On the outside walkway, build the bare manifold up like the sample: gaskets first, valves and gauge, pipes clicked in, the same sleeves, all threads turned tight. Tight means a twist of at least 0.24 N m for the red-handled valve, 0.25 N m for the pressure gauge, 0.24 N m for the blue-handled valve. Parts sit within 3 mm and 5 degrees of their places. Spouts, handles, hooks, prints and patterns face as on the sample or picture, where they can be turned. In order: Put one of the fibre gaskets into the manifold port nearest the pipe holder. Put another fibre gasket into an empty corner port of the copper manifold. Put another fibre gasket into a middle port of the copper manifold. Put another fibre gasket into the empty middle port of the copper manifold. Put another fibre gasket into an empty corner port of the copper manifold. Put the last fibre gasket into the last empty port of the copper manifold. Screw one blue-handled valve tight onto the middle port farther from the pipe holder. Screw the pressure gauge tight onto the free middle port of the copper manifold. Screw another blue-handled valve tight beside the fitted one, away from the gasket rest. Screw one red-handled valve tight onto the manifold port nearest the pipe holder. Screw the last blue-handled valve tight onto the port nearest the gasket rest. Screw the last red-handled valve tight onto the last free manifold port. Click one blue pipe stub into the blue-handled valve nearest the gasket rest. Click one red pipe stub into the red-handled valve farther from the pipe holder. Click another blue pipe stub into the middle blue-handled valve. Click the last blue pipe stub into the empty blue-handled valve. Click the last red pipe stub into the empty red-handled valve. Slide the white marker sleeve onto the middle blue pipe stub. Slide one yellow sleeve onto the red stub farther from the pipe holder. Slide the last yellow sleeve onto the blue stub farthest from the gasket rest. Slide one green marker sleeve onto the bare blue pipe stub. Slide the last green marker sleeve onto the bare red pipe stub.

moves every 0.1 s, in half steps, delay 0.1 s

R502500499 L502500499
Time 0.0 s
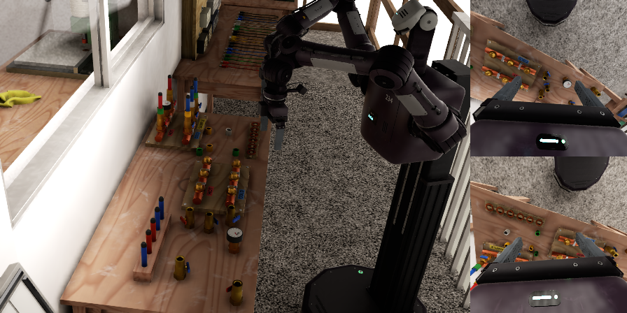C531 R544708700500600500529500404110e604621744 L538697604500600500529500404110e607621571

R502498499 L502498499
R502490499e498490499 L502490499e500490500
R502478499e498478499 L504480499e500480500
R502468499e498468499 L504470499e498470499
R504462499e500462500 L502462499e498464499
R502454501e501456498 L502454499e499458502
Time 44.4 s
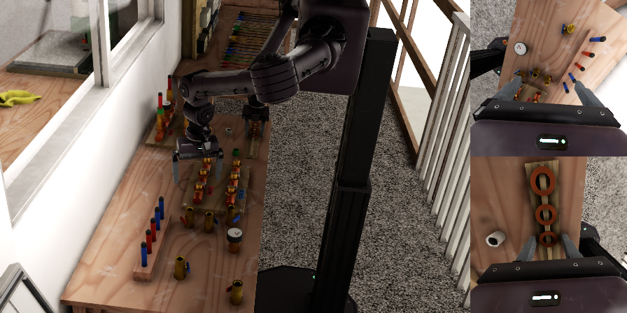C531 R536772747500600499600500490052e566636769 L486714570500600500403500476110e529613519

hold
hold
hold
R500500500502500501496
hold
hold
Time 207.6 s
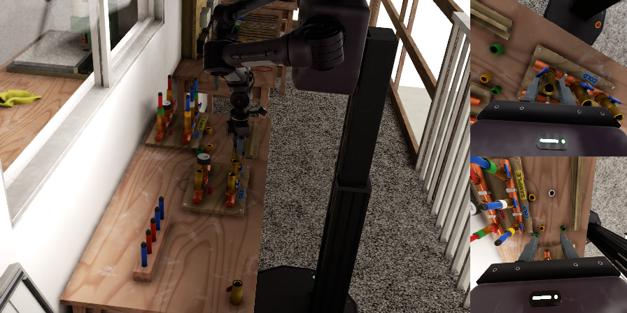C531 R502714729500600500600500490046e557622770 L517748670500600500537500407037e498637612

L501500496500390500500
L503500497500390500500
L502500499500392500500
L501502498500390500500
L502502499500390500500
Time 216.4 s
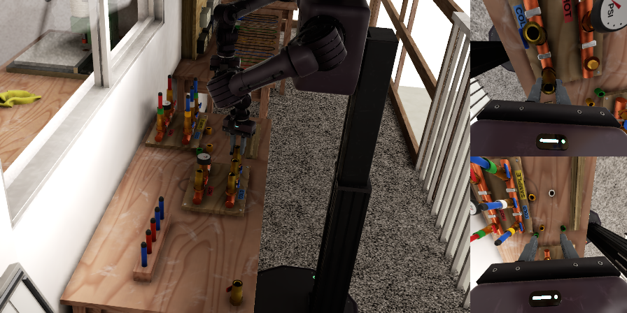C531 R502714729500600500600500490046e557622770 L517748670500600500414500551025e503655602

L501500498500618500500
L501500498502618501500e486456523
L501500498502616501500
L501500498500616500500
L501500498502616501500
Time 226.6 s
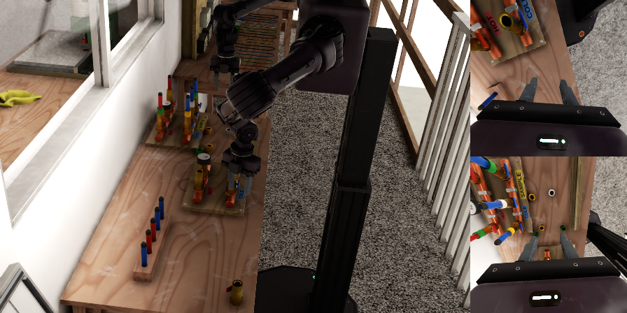C531 R502714728500600500600500490046e557622770 L517737589500600501587500451046e520626526

L500508390498470499500e608478446
L502510393500470500500
L501512395499468502500
L501512395499466502500
L501512395500466500500
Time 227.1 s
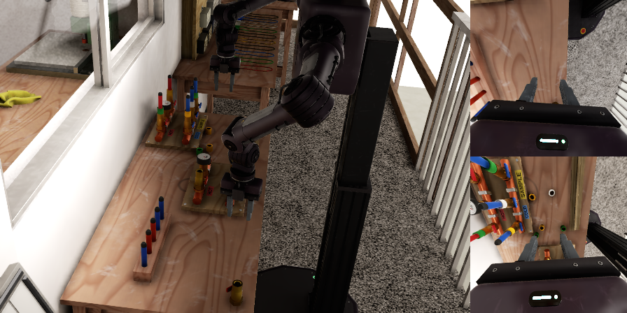C531 R502714728500600500600500490046e557622770 L518739559500600500597500478046e549621512

L501516395500466500500
L501518397500466500500
L503520397498468499500
L502524399498468499500
L503530404499466502500
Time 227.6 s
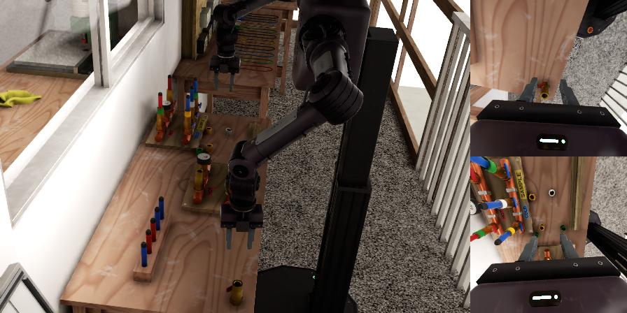C531 R502714728500600500600500490046e557622770 L518744531501600500600499510046e561617510

L502534424499468502500
L501534449500472500500
L500522475500482500500
hold
hold
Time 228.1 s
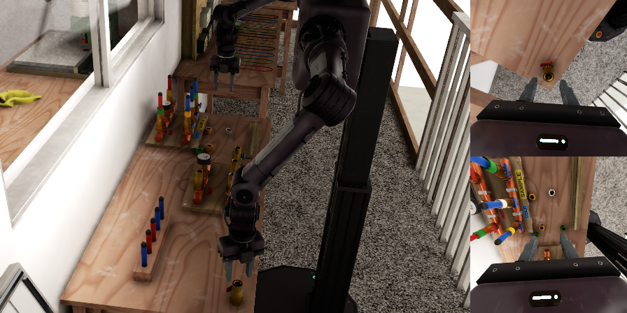C531 R502714728500600500600500490046e557622770 L518752513500600501593499536046e557619510

hold
L502500501
hold
hold
L501500502
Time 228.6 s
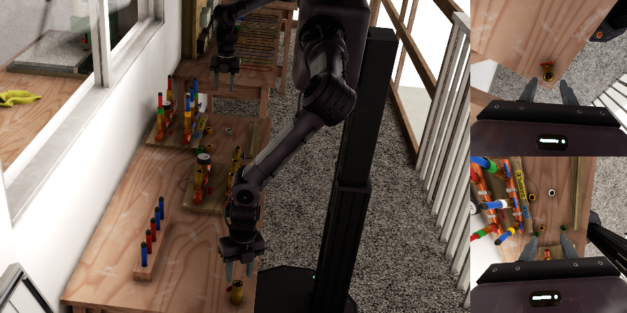C531 R502714728500600500600500490046e557622770 L518752513500600500593500536046e558619510

hold
hold
hold
L501520502
L501540502
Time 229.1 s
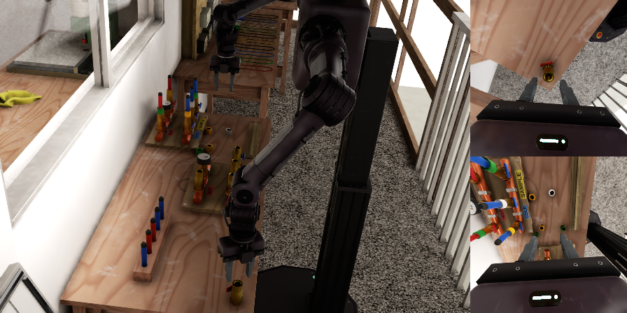C531 R502714728500600500600500490046e557622770 L518752513500600500593500536046e558619510

L501544502
L500538500
L502530501
L502522501
L504512501
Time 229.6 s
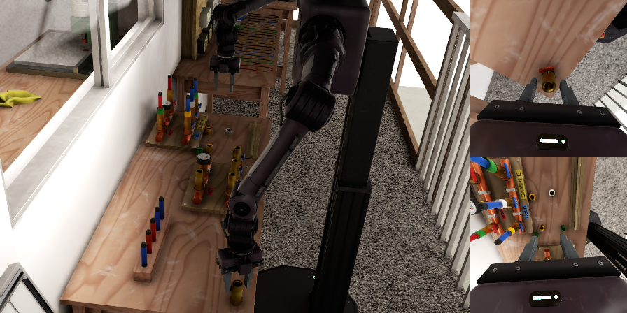C531 R502714728500600500600500490046e557622770 L518762513500600501593499536046e548624512

L502504501
hold
L502500501500500500460
L502500501500500500460
L502500501500500500460
hold
L502500501500500500468
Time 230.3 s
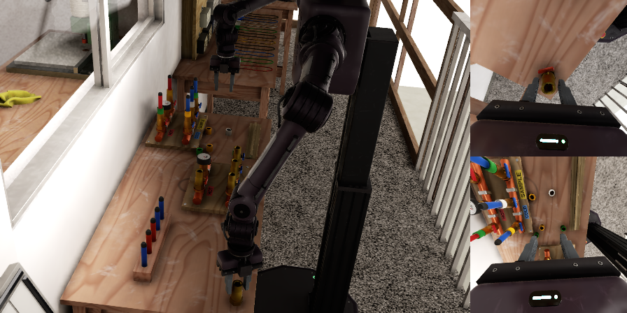C531 R502714728500600500600500490046e557622770 L518763513500600500593500536032e547625513

hold
hold
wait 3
L501468513500478500500
L497438528500454500500
L490428551499438502500
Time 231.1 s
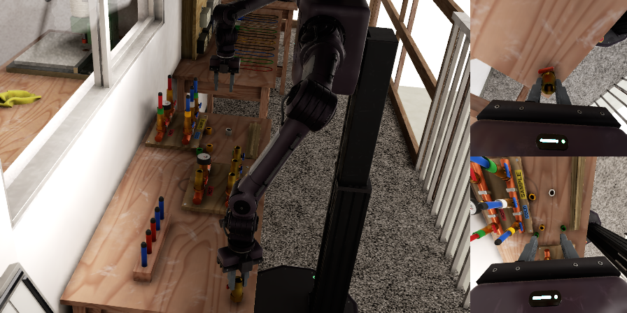C531 R501714728500600500600500490046e557622770 L517759515500600500589500546025e549623512

L489434574500430500500
L486444590500430500500
L483452593500432500500
L485458595500434500500
L484462597500434500500
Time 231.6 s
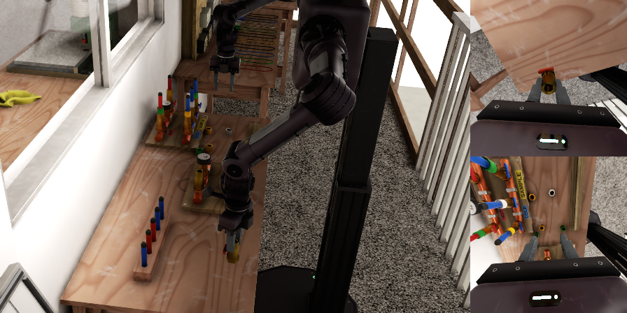C531 R502714728500600500600500490046e557622770 L513743537500600500544500590025e557618510

L486466600500436500500
L486470600500438500500
L484472599500438500500
L483472601500438500500
L485474602502438501500
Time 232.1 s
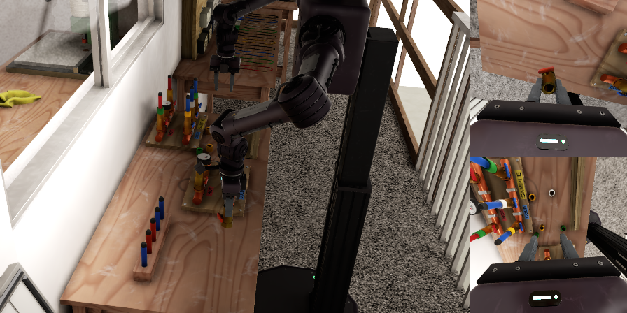C531 R502714728500600500600500490046e557622770 L509734564500600499486501599025e545622513

L485476602502438501500
L485478602500438500500
L485478602500438500500
L485480602500438500500e412522567
L485482602500438500500
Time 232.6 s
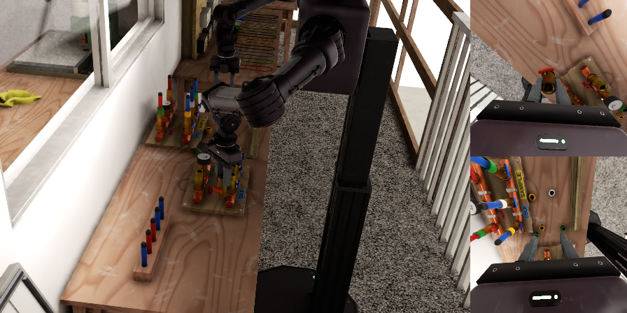C531 R502714728500600500600500490046e557622770 L504728592500600500434500575025e523630524

L485484604500438500500e417512587
L485486604502438501500e420492599
L483486603500438500500e423472603
L485488604500436500500e433468612
L485490604500436500500e450480611
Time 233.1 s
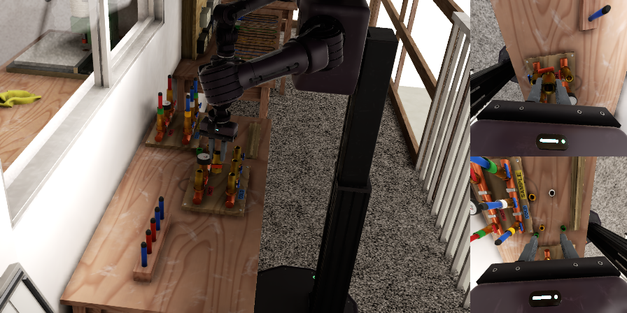C531 R502714728500600500600500490046e557622770 L499724620500600500404500526025e500630549

L485492604502436501500e464486604
L485496602502434501500e474492603
L483500601502432501500e486508600
L485504604502430501500e494512600
L486512600500428500500e502512602
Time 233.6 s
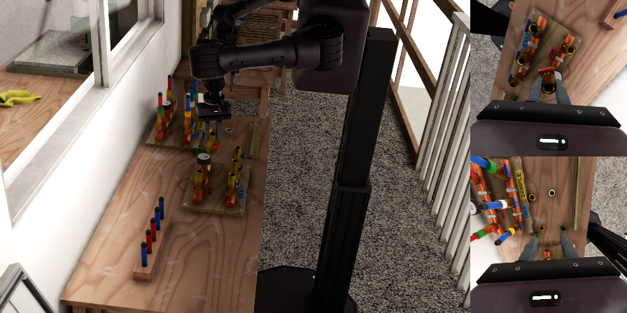C531 R502714729500600500600500490046e557622770 L494723649500600500406500465025e491627578

L484522597500422500500e511522598
L486532590502420501500
L491542564501430502500
L495546534499446502500
L499530512502470501500
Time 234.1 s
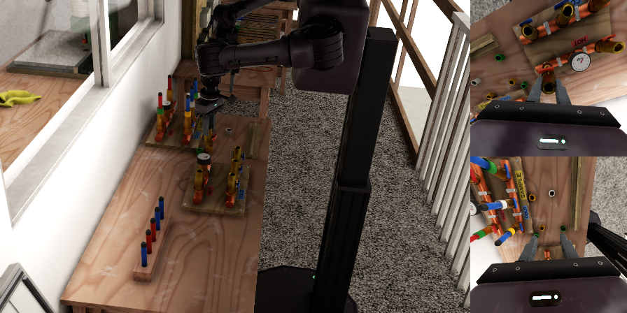C531 R502714729500600500600500490046e557622770 L490732672500600500450500414025e494635603

L500510500502490501500
hold
hold
hold
hold
hold
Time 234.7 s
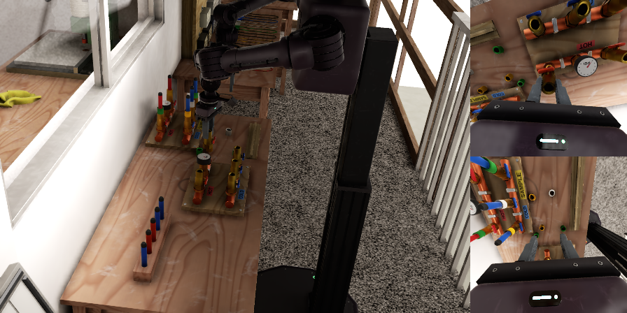C531 R502714729500600500600500490046e557622770 L490735673500600500457500410025e496638605

L502498494
hold
L502498499
hold
L502498499
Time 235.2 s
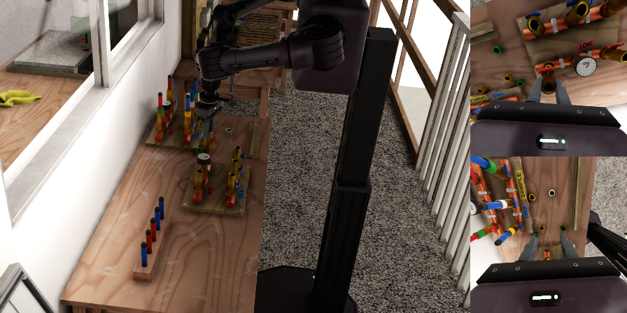C531 R502714729500600500600500490046e557622770 L490734673500600500457500410025e496638605

L503512497
L503534497
L503548497
L503546497
L502536499
